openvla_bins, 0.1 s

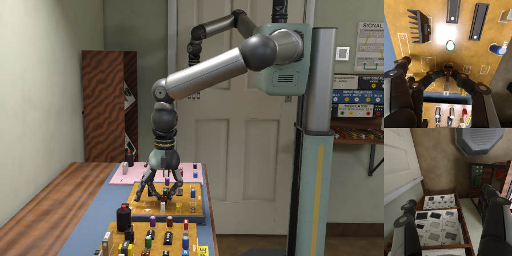R 9 -175 1998, -1 98 19, 0 19 -98, 126, tips 0 -75 145, 23 74 147, 0 74 147, -23 74 147. L -84 202 1159, -2 98 20, 100 2 1, 13, tips 0 16 144, 23 -78 145, 0 -15 146, -23 -78 145. Base. Camera 1237, 1 -98 -19

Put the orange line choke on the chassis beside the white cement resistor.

128 128 128 128 128 128 255 128 128 128 128 128 128 128 128 128 128 128 128 128 129 128 128 128 128 1 128 128 128 128 128 128 128 128 128 128 128 128 128 128 128
